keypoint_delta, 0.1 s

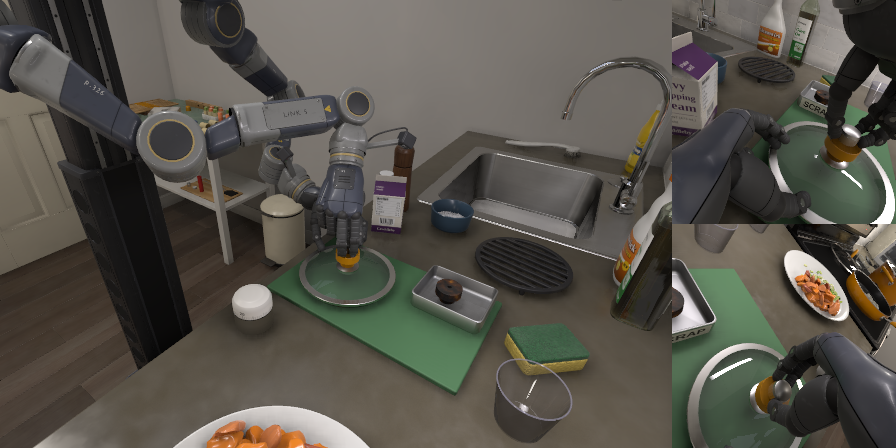R 30 376 557, 0 100 0, -13 0 -99, 20, tips 15 29 124, 24 64 125, 6 65 125, -11 43 56, -22 42 51. L 14 424 630, 15 61 -78, -99 9 -13, 60, tips 19 -10 125, 24 -85 126, 9 -86 124, -9 -40 65, -21 -39 59. Base. Camera 461, 1 52 86, 100 -2 0

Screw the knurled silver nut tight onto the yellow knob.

R501501500499499504500499495t500498500i500502500m500502500r500500500l501499501 L501506499496501502504502503t496502500i500500500m497500501r500500500l500500500
